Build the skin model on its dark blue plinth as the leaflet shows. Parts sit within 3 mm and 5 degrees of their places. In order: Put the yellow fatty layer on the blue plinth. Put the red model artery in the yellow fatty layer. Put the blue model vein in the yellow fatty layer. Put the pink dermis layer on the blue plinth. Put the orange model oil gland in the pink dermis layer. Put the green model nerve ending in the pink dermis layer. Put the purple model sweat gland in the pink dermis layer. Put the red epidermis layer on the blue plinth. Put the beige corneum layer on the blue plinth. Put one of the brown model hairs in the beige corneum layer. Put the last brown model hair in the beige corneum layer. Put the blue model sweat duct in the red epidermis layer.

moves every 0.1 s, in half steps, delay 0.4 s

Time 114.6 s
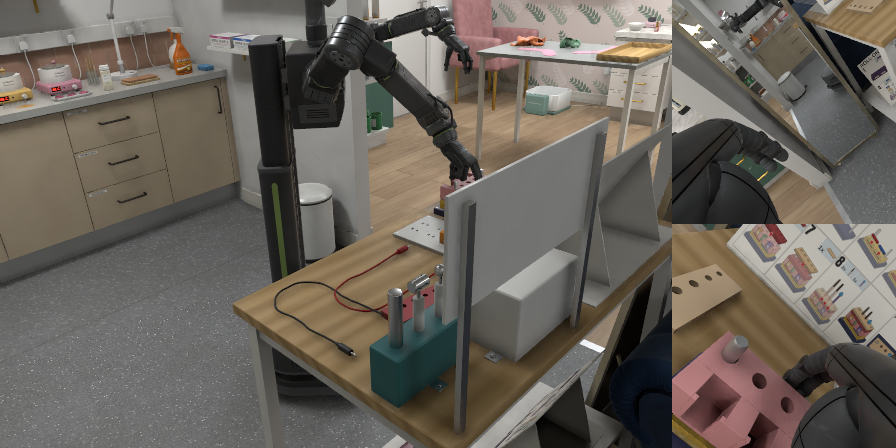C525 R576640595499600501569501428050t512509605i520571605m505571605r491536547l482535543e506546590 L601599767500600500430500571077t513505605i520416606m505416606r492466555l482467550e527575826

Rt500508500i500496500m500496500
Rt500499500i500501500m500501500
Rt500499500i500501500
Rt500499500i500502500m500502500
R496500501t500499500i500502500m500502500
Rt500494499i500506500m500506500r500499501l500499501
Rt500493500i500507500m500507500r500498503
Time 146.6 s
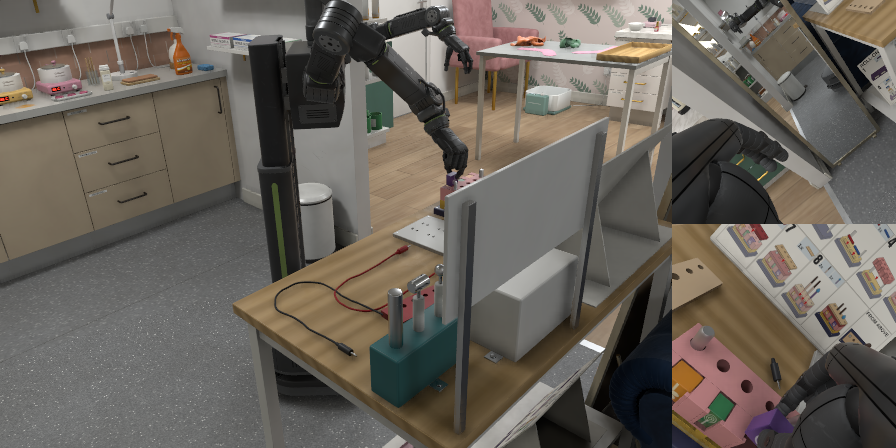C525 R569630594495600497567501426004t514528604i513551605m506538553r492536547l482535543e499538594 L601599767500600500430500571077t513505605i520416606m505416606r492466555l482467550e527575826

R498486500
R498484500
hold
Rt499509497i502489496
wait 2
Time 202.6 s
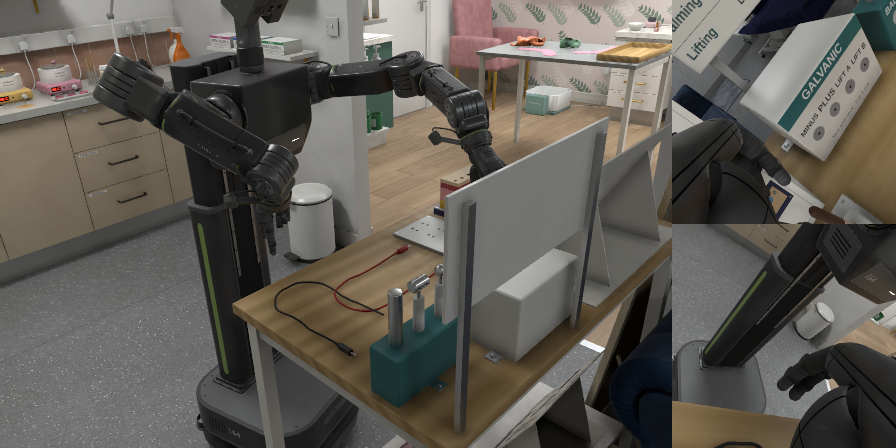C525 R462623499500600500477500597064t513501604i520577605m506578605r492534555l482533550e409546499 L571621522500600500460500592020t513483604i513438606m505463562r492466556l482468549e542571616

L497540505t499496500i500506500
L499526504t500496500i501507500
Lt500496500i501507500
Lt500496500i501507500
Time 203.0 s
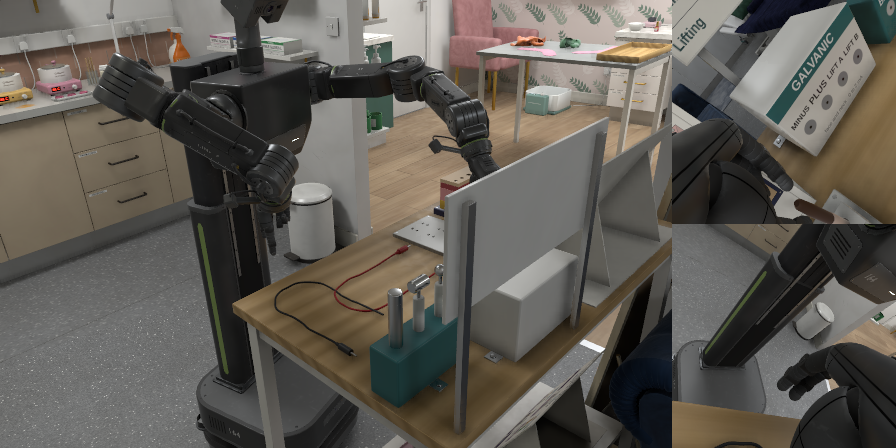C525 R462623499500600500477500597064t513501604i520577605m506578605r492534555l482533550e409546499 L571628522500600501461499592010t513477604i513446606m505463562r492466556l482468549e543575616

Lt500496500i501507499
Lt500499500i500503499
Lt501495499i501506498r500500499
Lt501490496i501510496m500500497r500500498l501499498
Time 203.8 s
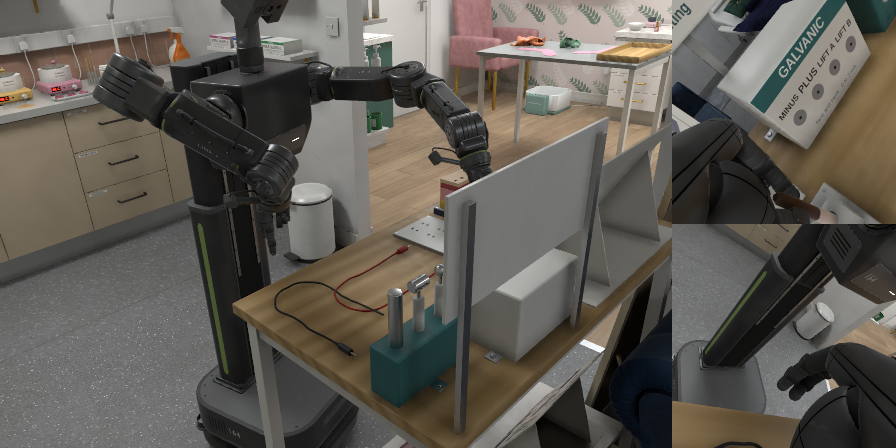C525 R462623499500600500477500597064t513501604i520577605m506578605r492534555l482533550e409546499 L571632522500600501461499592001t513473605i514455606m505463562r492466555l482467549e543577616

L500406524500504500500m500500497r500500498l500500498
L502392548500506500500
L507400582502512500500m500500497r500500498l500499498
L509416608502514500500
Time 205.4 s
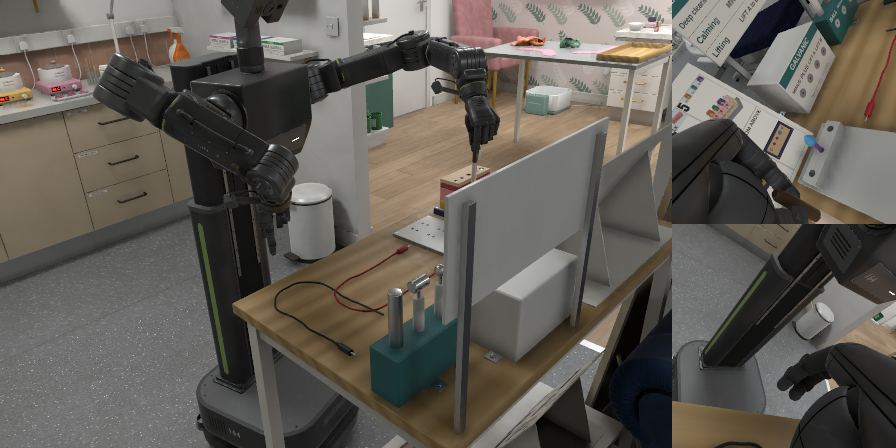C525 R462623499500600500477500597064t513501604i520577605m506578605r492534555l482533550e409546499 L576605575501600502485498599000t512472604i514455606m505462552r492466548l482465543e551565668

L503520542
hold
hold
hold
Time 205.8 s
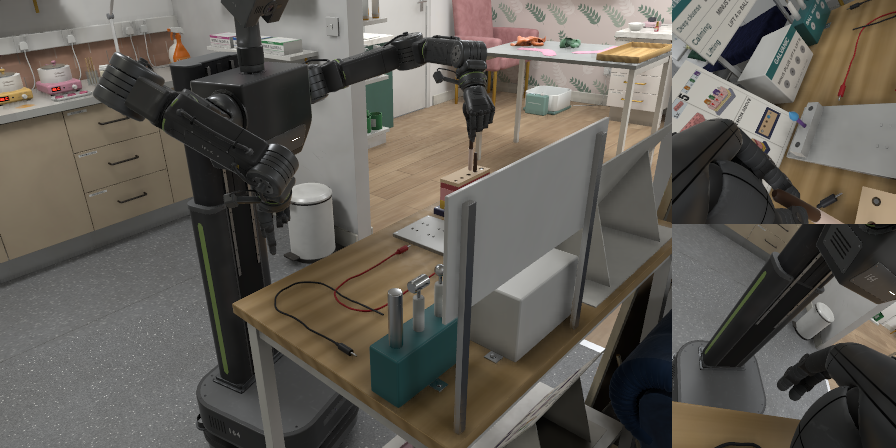C525 R462623499500600500477500597064t513501604i520577605m506578605r492534555l482533550e409546499 L578605590500600502493498600000t512472604i514455606m505462552r492466548l482465543e548568681

hold
hold
hold
hold
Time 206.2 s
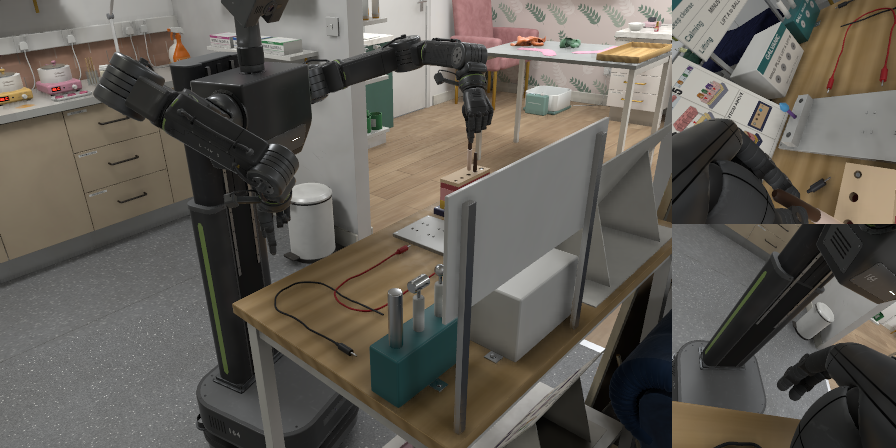C525 R462623499500600500477500597064t513501604i520577605m506578605r492534555l482533550e409545499 L578607594500600503495497600000t512472604i514455606m505462552r492466548l482465543e548569683

hold
L498500500
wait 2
L498500500496500501500
L498506500492500501500
L498510502486500502500
L498512502
L498514502492500501500
L498514502
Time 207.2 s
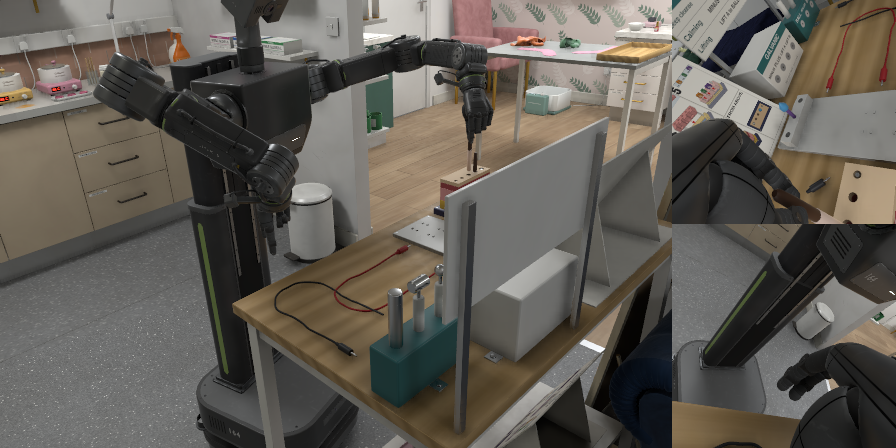C525 R462623499500600500477500597064t513501604i520577605m506578605r492534555l482533550e409545499 L578608593499600501495499600000t512472604i514455606m505462552r492466548l482465543e548570683

L498514500498500500500
L498514500
L498512502
L498510502
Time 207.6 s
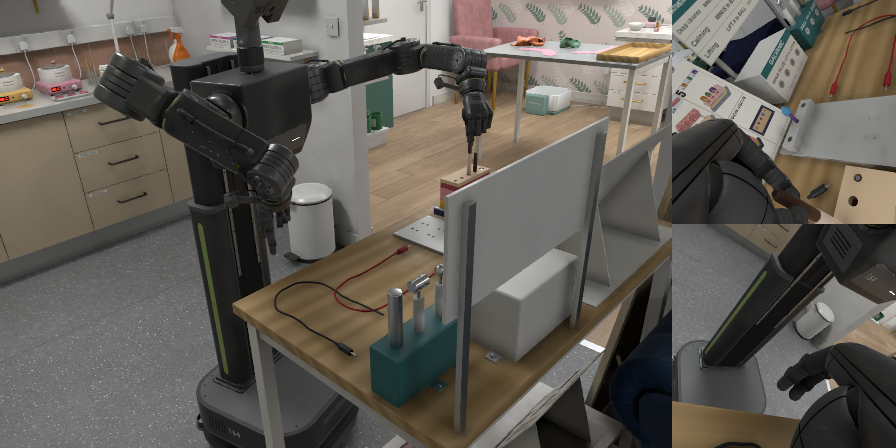C525 R462623499500600500477500597064t513501604i520577605m506578605r492534555l482533550e409545499 L578610593499600497495503600000t512472604i514455606m505462552r492466548l482465543e547572685

hold
hold
hold
hold
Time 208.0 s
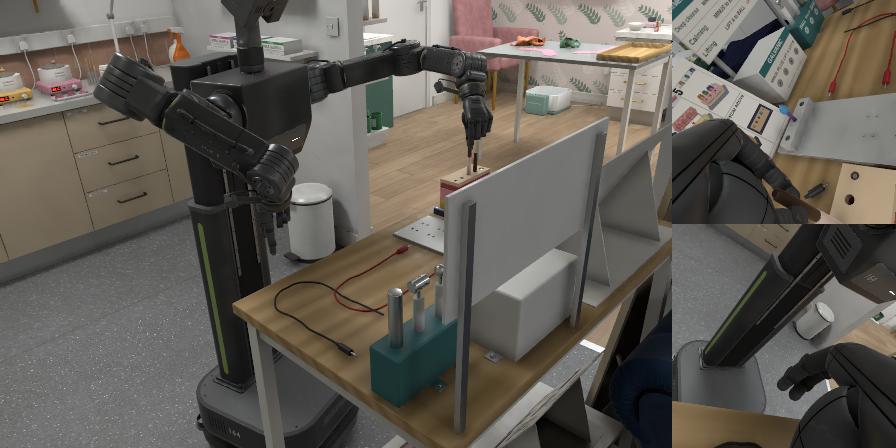C525 R462623499500600500477500597064t513501604i520577605m506578605r492534555l482533550e409545499 L578612593499600496495504600000t512472604i514455606m505462552r492466548l482465543e547573685

L500512502
L500526502
L500538502
L498542502
L498540502
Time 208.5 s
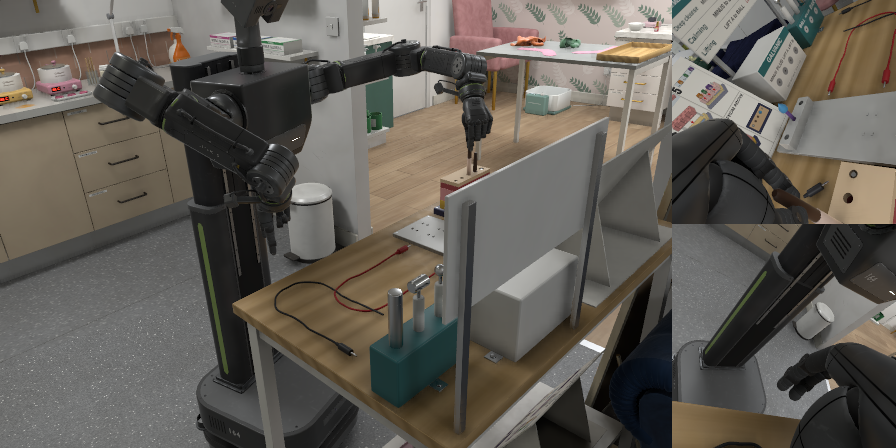C525 R462623499500600500477500597064t513501604i520577605m506578605r492534555l482533550e409545499 L578613593499600496495504600000t512472604i514455606m505462552r492466548l482465543e547573685

L498536502
L498530502e502508498
L498526502e503502493
hold
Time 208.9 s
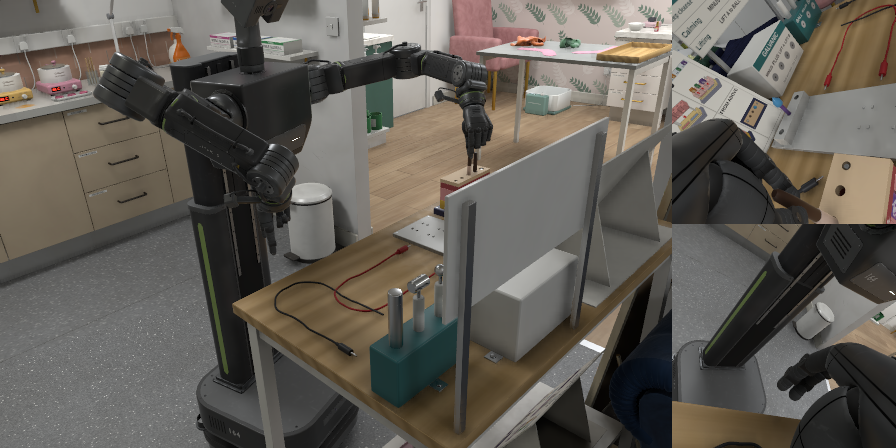C525 R462623499500600500477500597064t513501604i520577605m506578605r492534555l482533550e409545499 L579619593499600496495504600000t512472604i514455606m505462552r492466548l482465543e548575685

hold
hold
hold
hold
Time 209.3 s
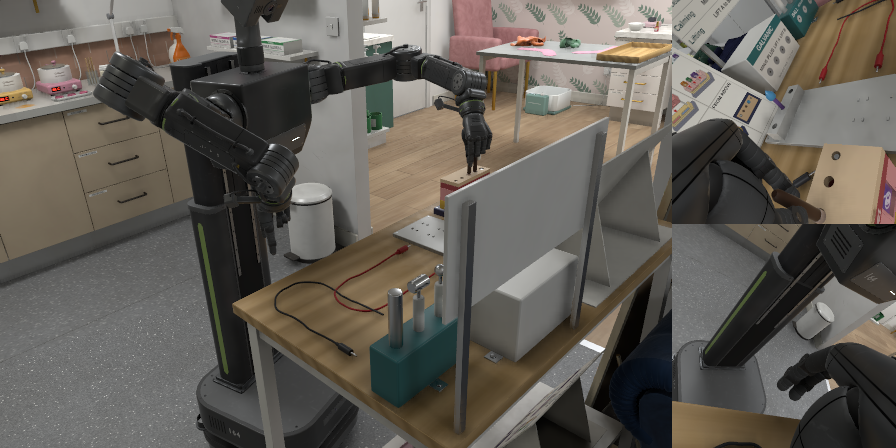C525 R462623499500600500477500597064t513501604i520577605m506578605r492534555l482533550e409546499 L579624593499600496495504600000t513472604i514455606m505462552r492466548l482465543e548576685

Lt501494499i501507498
Lt500501500i500501500
Li500499500
Lt500502500i500499500
Lt500502500i500498500
Lt500502500i499496500
Lt500505500i498487499m500501504r500500502l500500501
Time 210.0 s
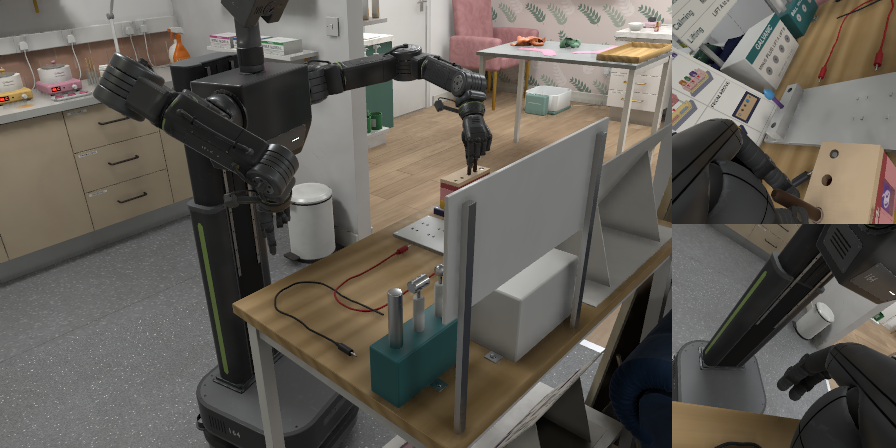C525 R462623499500600500477500597064t513501604i520577605m506578605r492534555l482533550e409546499 L579624593499600496495504600002t512473604i514454606m505462552r492466548l482465543e548576685

Lt500505500i498485498m500502506r500501503l500501504
Lt500503500i499490498m500501507
Lt501499500i500497499r500500505l500501502
Lt500497500i500502501m500500504r500500504l500500501
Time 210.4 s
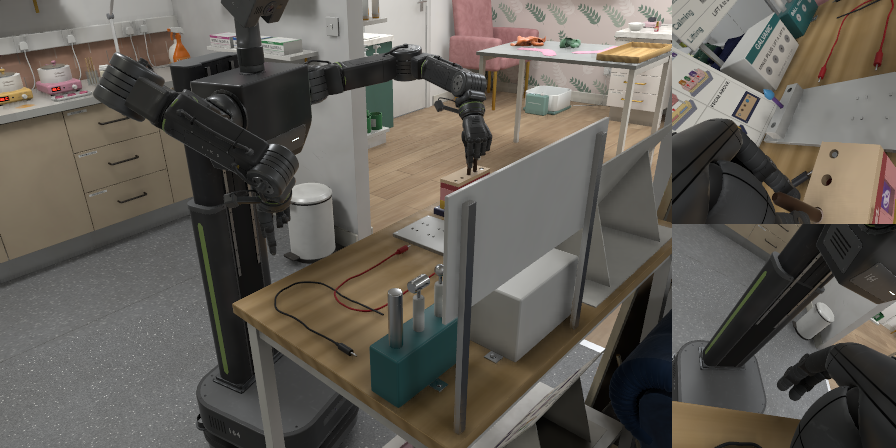C525 R462623499500600500477500597064t513501604i520577605m506578605r492534555l482533550e409546499 L579624593499600496495504600005t512476604i514455606m505462552r492466548l482465543e548576685

Lt500497500m500500502l500500501
Lt500498500m500500502r500500502
Ll500500501
Ll501501503
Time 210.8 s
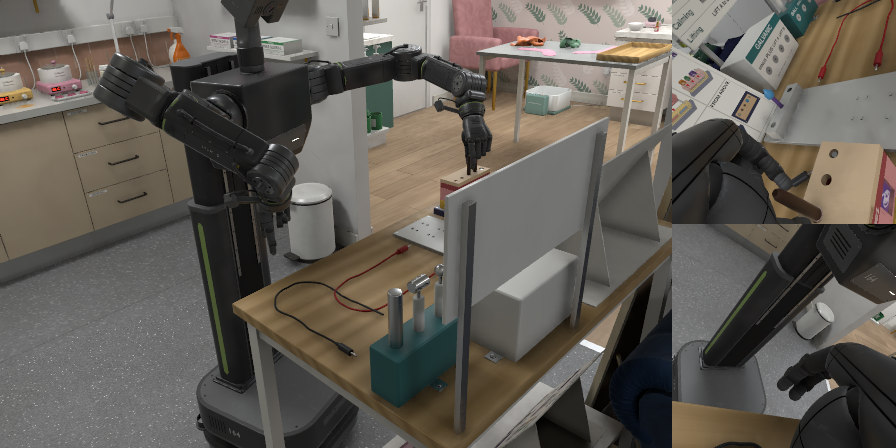C525 R462623499500600500477500597064t513501604i520577605m506578605r492534555l482533550e409546499 L579624593499600496495504600012t512478604i513444605m506464560r492466553l482467547e548576685

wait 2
L498466500t500506500i500494500
L499436496t500511500i500489500
L498422466500494500500
L499432431500490500500i500493500
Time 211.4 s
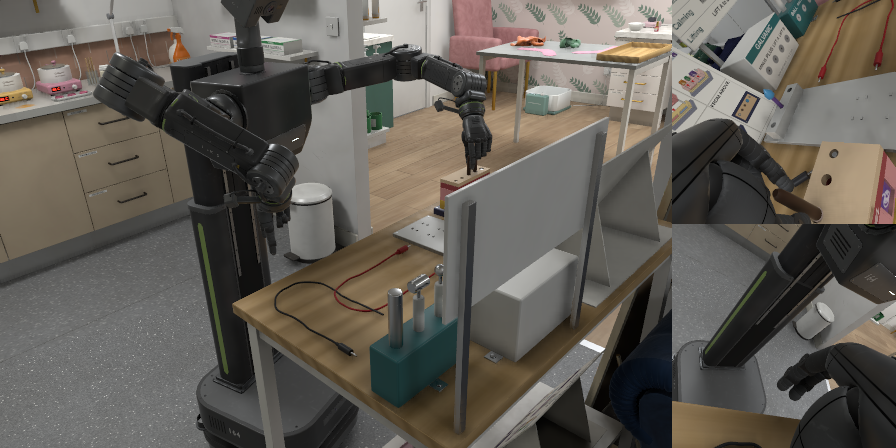C525 R462623499500600500477500597064t513501604i520577605m506578605r492534555l482533550e409546499 L579624593499600496495504600010t512476604i513445605m506464562r492466555l482467550e548576685

L497460397502484500500
L498484375502480500500e525470391
L498502365502478500500e521476379
L498510361502478498500e515478368
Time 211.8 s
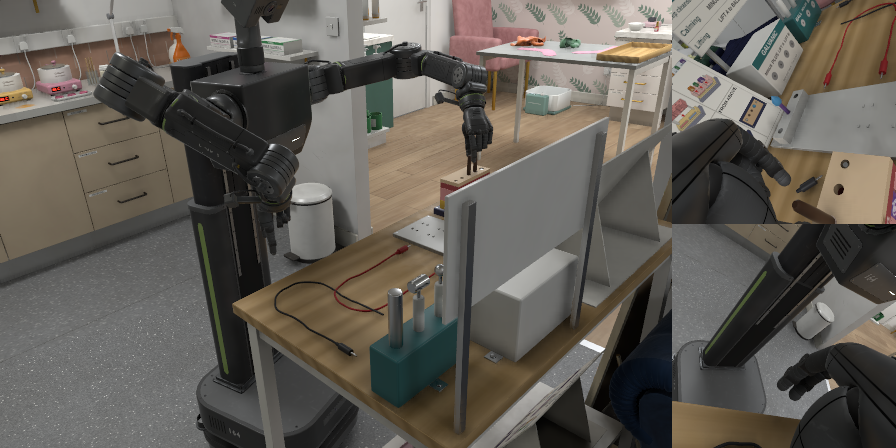C525 R462623499500600500477500597064t513501604i520577605m506578605r492534555l482533550e409546499 L579615590499600496492504600025t512486604i513435606m506464562r492466555l482468550e549573682

L498512361502478498500e506484363
L498514361500476498500e498488361
L498518361500476498500
L498522363500476498500
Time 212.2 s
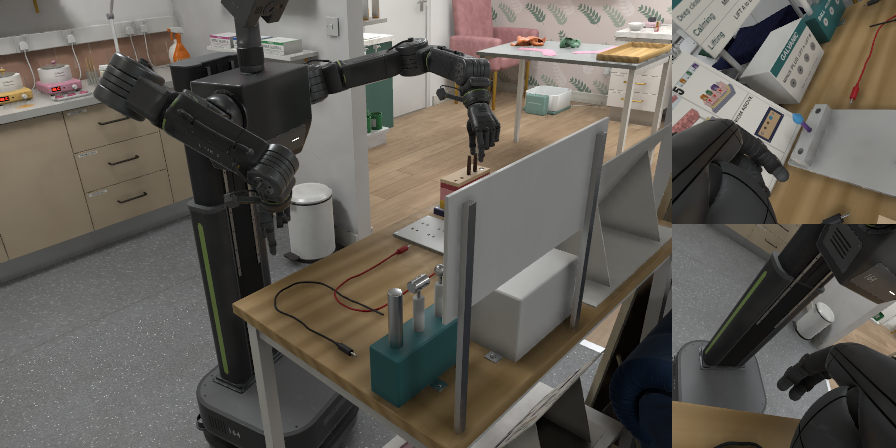C525 R462623499500600500477500597064t513501604i520577605m506578605r492534555l482533550e409546499 L579613570498600498482502598026t512487604i513434606m506464562r492466555l482468550e552568664

L497534371501478496500
L497546383501482496500
L498558411499486496500
L499562441500490498500
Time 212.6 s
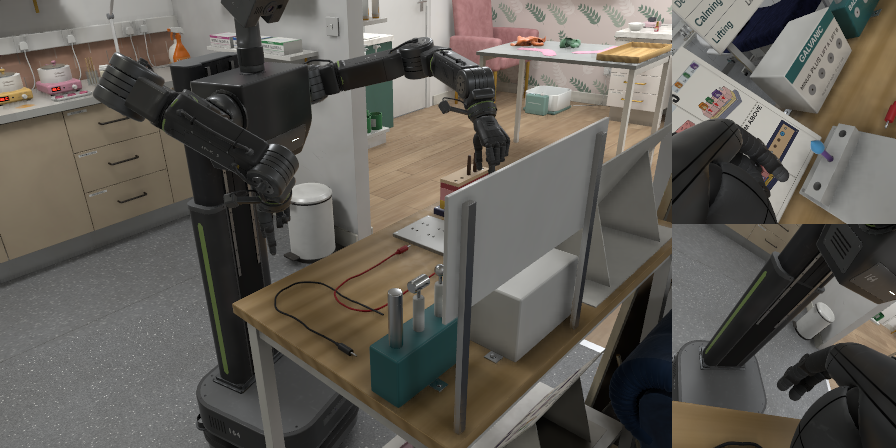C525 R462623499500600500477500597064t513501604i520577605m506578605r492534555l482533550e409545499 L579615550498600499471501596026t512487604i513434606m506464562r492466555l482468550e551567642

L499548472
hold
L500512500498498498500
L498502502
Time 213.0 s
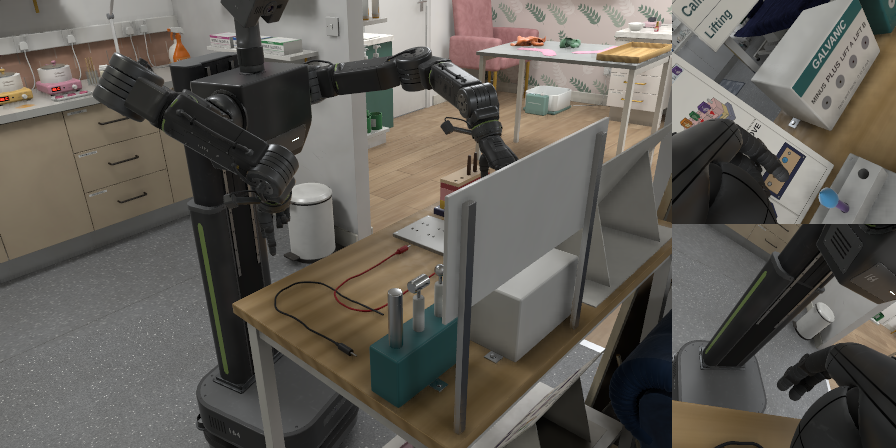C525 R462623499500600500477500597064t513501604i520577605m506578605r492534555l482533550e409545499 L579622533499600500463500593026t512487604i513434606m506464562r492466555l482468550e547572624

hold
hold
L501512504t500497500i500503500
L503526504t500494500i500505500
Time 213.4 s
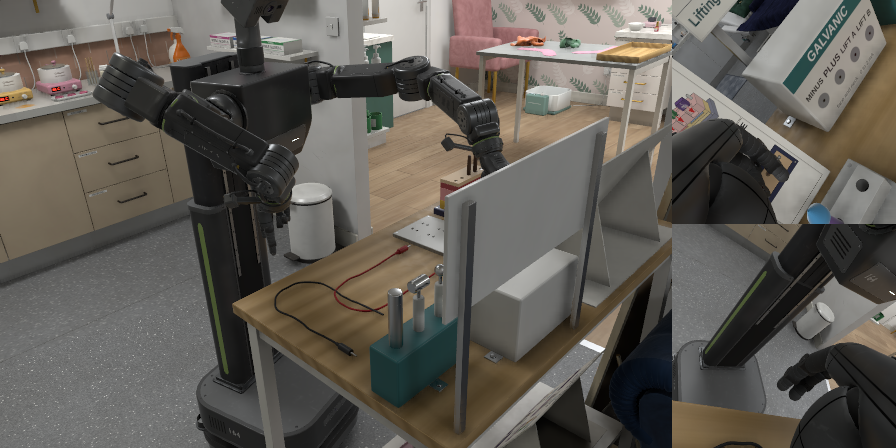C525 R462623499500600500477500597064t513501604i520577605m506578605r492534555l482533550e409545499 L579627530500600500461500592026t512487604i513434606m506464562r492466555l482468550e546575622

L503538504i500505500
L500542502t500495500i500506500e496520488
L498540502t500496500i500506500
L498532502t500496500i500506500
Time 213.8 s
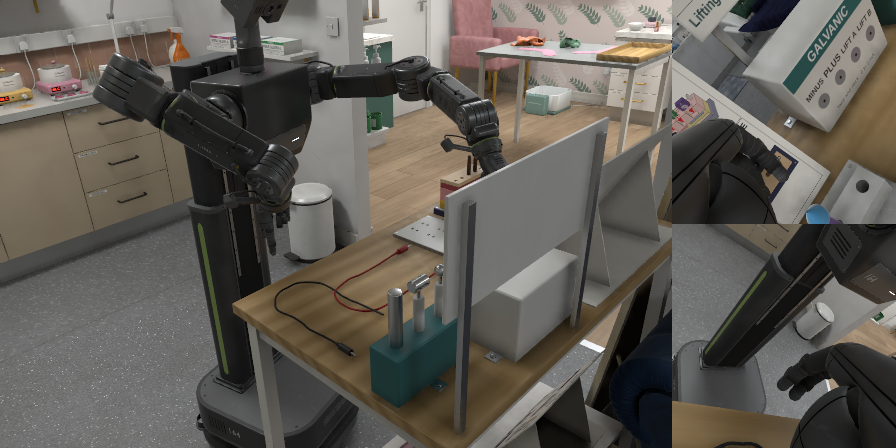C525 R462623499500600500477500597064t513501604i520577605m506578605r492534555l482533550e409546499 L579628530500600499461501592024t512486604i513435606m506464562r492466555l482468550e546575622

L499522504t500496500i500506500
Lt500496500i500506500
Lt500496500i500506500
Lt500496500i501506500
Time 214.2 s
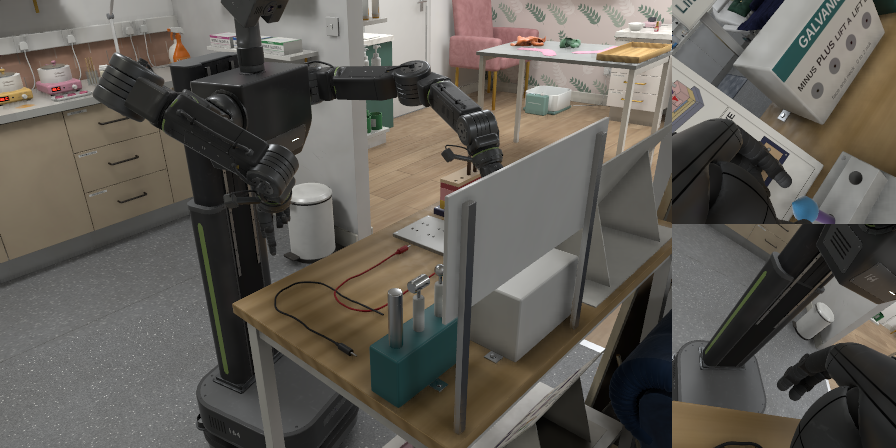C525 R462623499500600500477500597064t513501604i520577605m506578605r492534555l482533550e409546499 L579634530500600499461501592015t512480604i513442606m506464562r492466555l482468550e546578621

Lt500498500i501505500
Lt500496499i501506498l500500499
Lt501491497i501509496m500500498r500500498l500500498
Lt501487496i502512495m500500497
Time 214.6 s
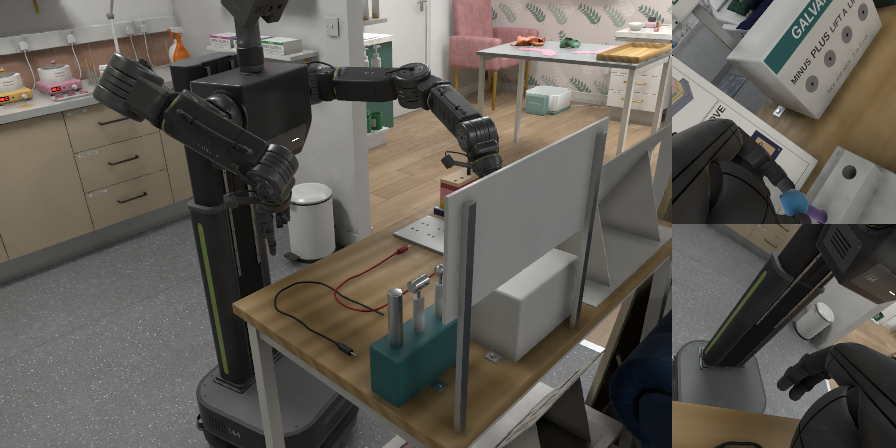C525 R462623499500600500477500597064t513501604i520577605m506578605r492534555l482533550e409546499 L579637530500600499461501592008t513476605i513448606m506464562r492466555l482468550e546579621

Li502511496r500500497l501500498
Lt501487496i502512496m500500497l501500498
L499496504m500500497r500500498
Lr500500498l500500498
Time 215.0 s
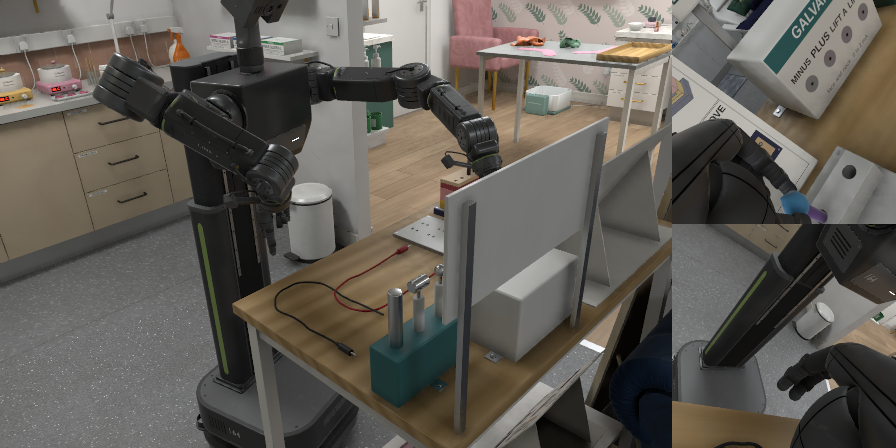C525 R462623499500600500477500597064t513501604i520577605m506578605r492534555l482533550e409546499 L579637530500600499461501592007t513476604i513450605m506464561r492466554l482467549e546579621

hold
Lt501488497m500500497r500500498l500500498
hold
Lr500500498l500499498
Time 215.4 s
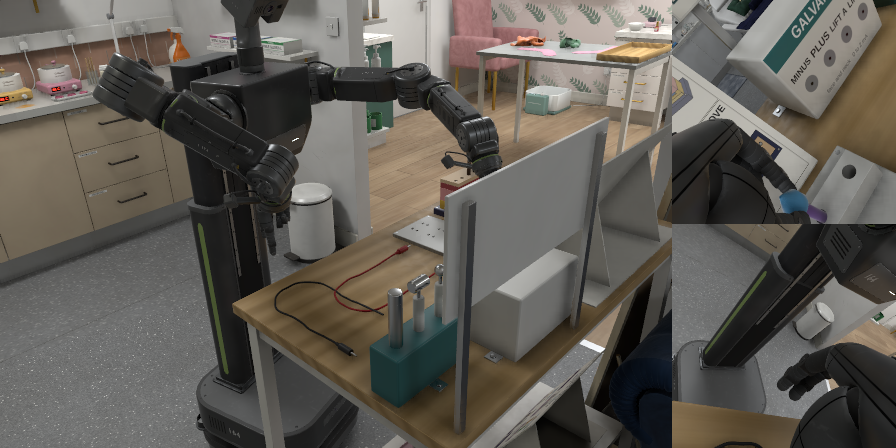C525 R462623499500600500477500597064t513501604i520577605m506578605r492534555l482533550e409546499 L579637530500600499461501592006t513475604i513450605m506463557r492466552l483467547e546579621

hold
Lm500499499r500499498
L497482505
L497454505
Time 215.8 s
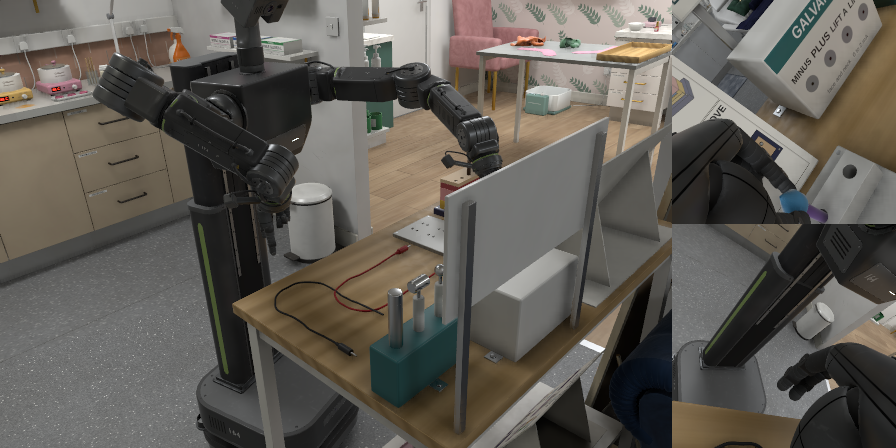C525 R462623499500600500477500597064t513501604i520577605m506578605r492534555l482533550e409546499 L579636530500600499461501592006t513475604i513450605m506463554r492467549l482467544e546579621

L496422515500502498500
L494400535500506498500m500500499r499499499l500499499
L492398564500512500500e520440572
L489410595500516500500
L487428618500520500500
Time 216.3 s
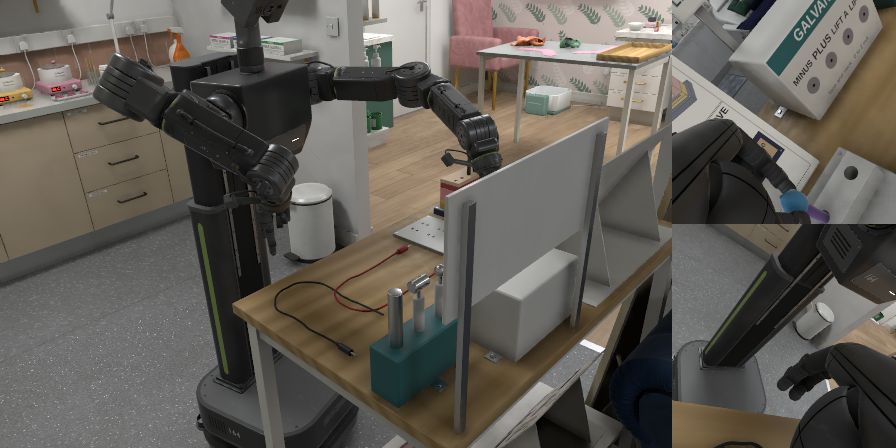C525 R462623499500600500477500597064t513501604i520577605m506578605r492534555l482533550e409546499 L579633530500600499461501592007t513475604i513450605m506462553r492466548l482466544e546576623

L485448632500522500500
L484462638500524502500
L484472640500524502500
L485478642500524502500e500504634
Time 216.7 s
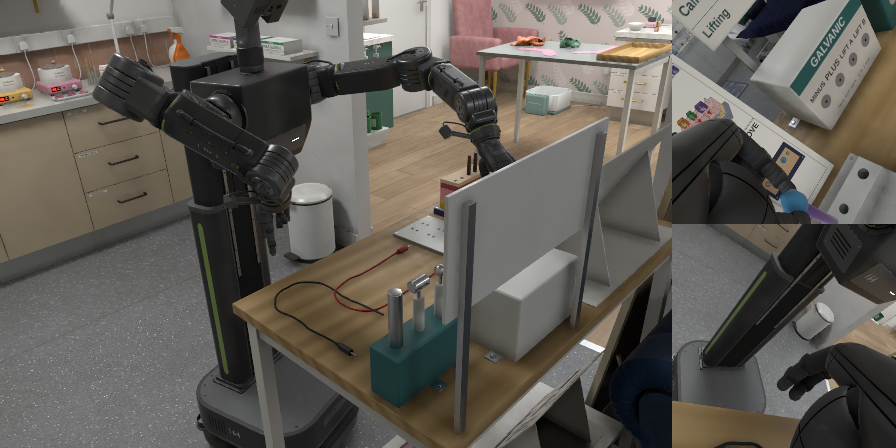C525 R462623499500600500477500597064t513501604i520577605m506578605r492534555l482533550e409545499 L578618539501600499466501594007t513475604i513450605m506462553r491465547l482465543e550567636

L483482643500524502500
L484484638500524502500
L484488628502522502500
L487498607502518502500
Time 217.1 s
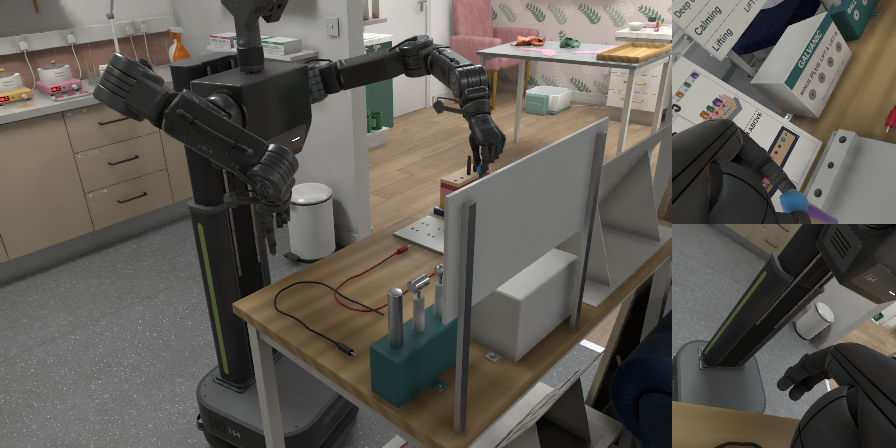C525 R462623499500600500477500597064t513501604i520577605m506578605r492534555l482533550e409546499 L576612560502600498478502597007t513475604i513450605m506462553r491465547l482465543e552566659

L489512583502514502500
L493518554500510502500
L495516531
hold
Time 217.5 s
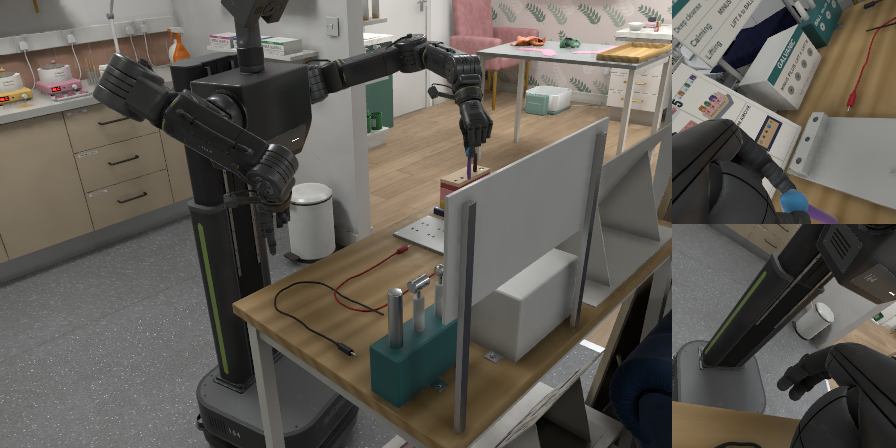C525 R462623499500600500477500597064t513501604i520577605m506578605r492534555l482533550e409546499 L574610581501600498489502599007t513475604i513450605m506462553r491465547l482465543e550568677

hold
hold
hold
hold
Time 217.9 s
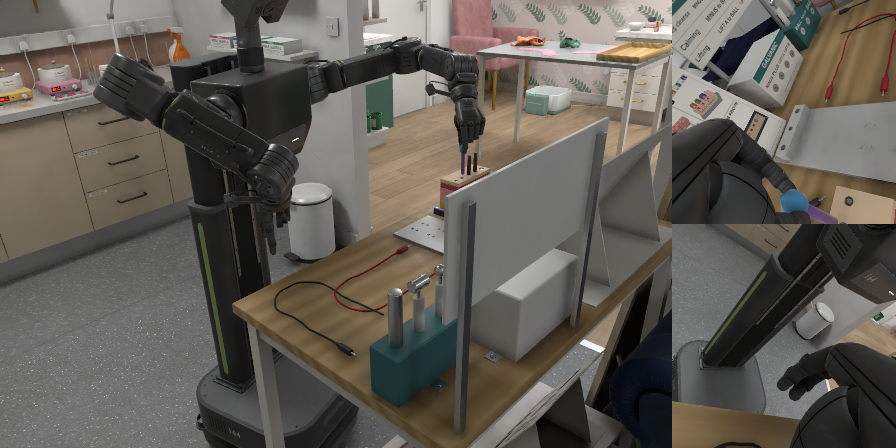C525 R462623499500600500477500597064t513501604i520577605m506578605r492534555l482533550e409546499 L573612589501600498495502600007t513475604i513450605m506462553r491465547l482465543e548571683

hold
L498500500
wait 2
L498502500
L500506500502500502500
L500510498
L500514498
L498514500
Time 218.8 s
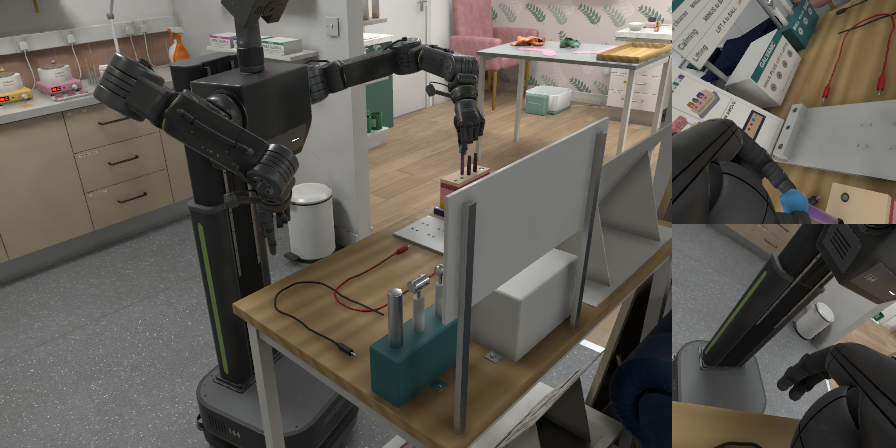C525 R462623499500600500477500597064t513501604i520577605m506578605r492534555l482533550e409546499 L573613589500600498495502600007t513475604i513450605m506462553r491465547l482465543e548571683

L498514502
L498514502
L498514502
L498512502
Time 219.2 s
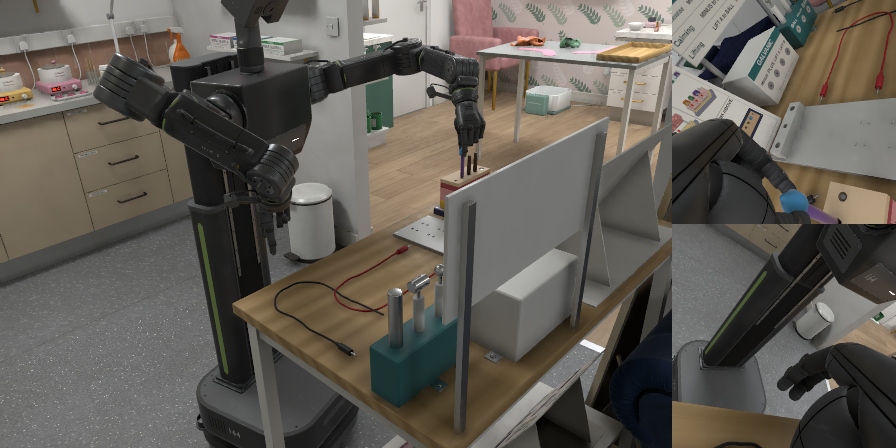C525 R462623499500600500477500597064t513501604i520577605m506578605r492534555l482533550e409546499 L573615589500600499495501600007t513475604i513450605m506462553r491465547l482465543e548571682

hold
hold
hold
hold
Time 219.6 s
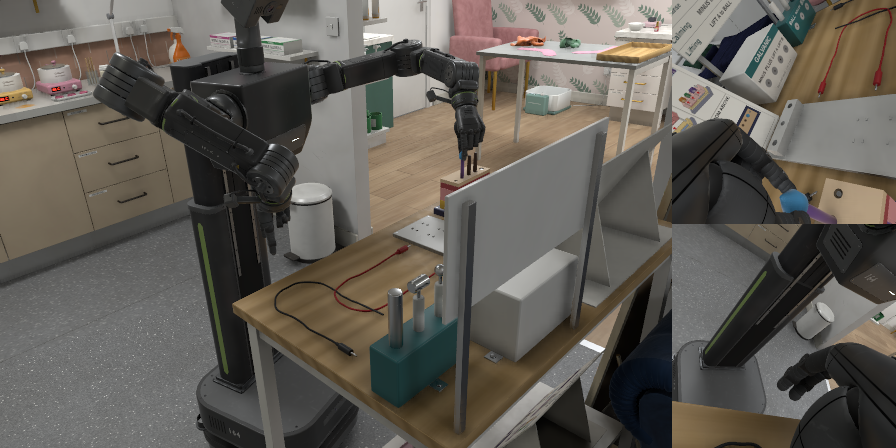C525 R462623499500600500477500597064t513501604i520577605m506578605r492534555l482533550e409546499 L573617589500600499495501600007t513475604i513450605m506462553r491465547l482465543e549572682

L498512500e501498496
L498526502e502504498
L498538502e503510495
L498542502e503514495
L498542502500498500500e503514495
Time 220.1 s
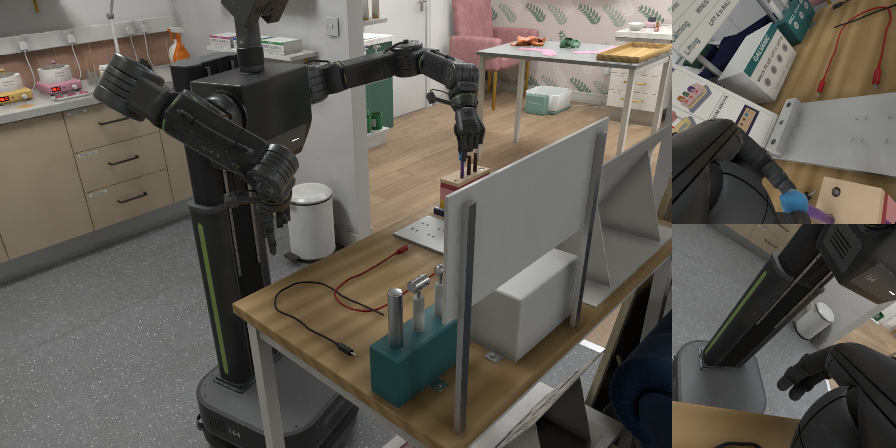C525 R462623499500600500477500597064t513501604i520577605m506578605r492534555l482533550e409546499 L573618589500600499495501600007t513475604i513450605m506462553r491465547l482465543e549573682

L498538502t502488496i502512496r500499500e502512498
L498530502
L498524502
hold
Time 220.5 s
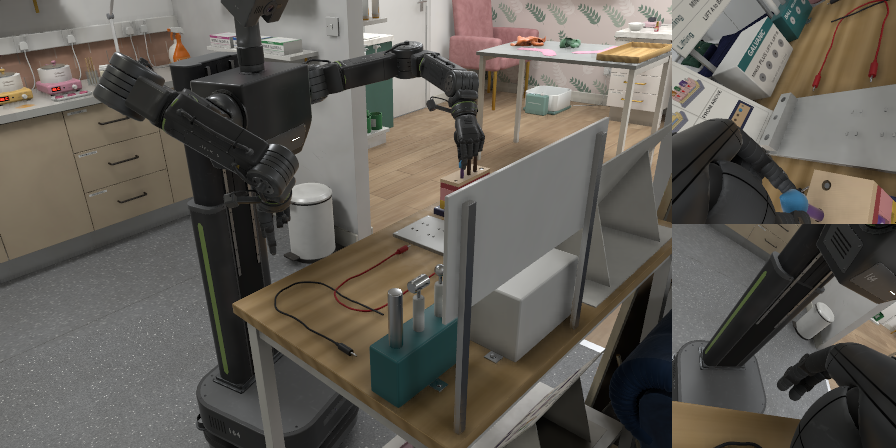C525 R462623499500600500477500597064t513501604i520577605m506578605r492534555l482533550e409546499 L573625589499600499494501600007t513475604i513450605m506462553r491465547l482465543e549574682

L498508502
hold
hold
hold
